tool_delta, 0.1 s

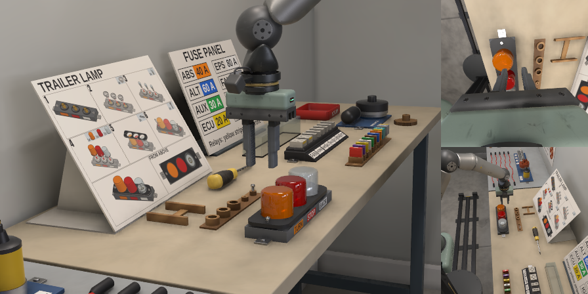R 60 304 1187, 0 100 0, -90 0 43, 30. Camera 425, -1 23 97, 100 4 0

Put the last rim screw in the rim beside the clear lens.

R455525508500500500501
